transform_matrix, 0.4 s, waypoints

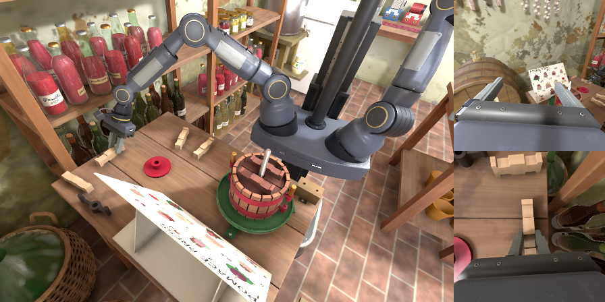R 472 -655 788, 44 -11 -89, -8 -99 8, 25. L 331 277 1200, 82 -57 -7, -57 -81 -14, 110. Base. Camera 850 -43 1439, -64 -26 -72, -44 89 7
right matrix: 0.893 -0.076 0.443 0.472 -0.030 -0.994 -0.109 -0.655 0.448 0.084 -0.890 0.788; gripper: 0.025
left matrix: -0.024 -0.572 0.820 0.331 -0.158 -0.808 -0.568 0.277 0.987 -0.143 -0.071 1.200; gripper: 0.110
base: 0.000 0.000 0.000

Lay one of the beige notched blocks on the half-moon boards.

right matrix: 0.893 -0.076 0.443 0.472 -0.030 -0.993 -0.110 -0.655 0.449 0.084 -0.890 0.792; gripper: 0.000
left matrix: -0.025 -0.571 0.820 0.331 -0.157 -0.808 -0.568 0.277 0.987 -0.143 -0.070 1.200
